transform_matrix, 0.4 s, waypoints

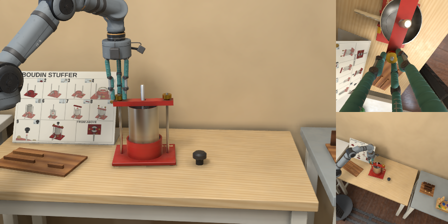R 552 -358 245, 0 0 -100, -43 -90 0, 32. Base. Camera -1085 -698 723, 95 9 -31, 9 -100 -1
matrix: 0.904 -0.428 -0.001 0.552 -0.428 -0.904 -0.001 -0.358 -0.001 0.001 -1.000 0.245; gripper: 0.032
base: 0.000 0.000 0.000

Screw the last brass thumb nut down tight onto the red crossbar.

matrix: 0.901 -0.434 -0.001 0.552 -0.434 -0.901 -0.001 -0.358 -0.001 0.001 -1.000 0.246; gripper: 0.049
